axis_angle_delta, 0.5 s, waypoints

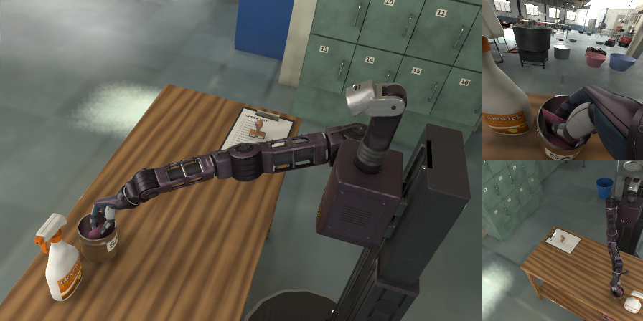R 684 182 874, 11 53 -84, 95 -30 -6, 8, tips 13 27 104, 19 47 105, 6 48 105, -8 36 47, -18 35 43. Camera 200 875 1901, 13 -73 -68, -96 -27 11

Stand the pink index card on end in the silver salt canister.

position: 0.0 0.1 0.1; rotation: 0.22 -0.92 0.32 0.1; gripper: 2.5; thumb: 0.0 -0.7 0.0; index: 0.1 1.1 0.0; middle: 0.0 1.0 0.0; ring: 0.0 -0.2 0.7; little: 0.0 -0.1 0.5
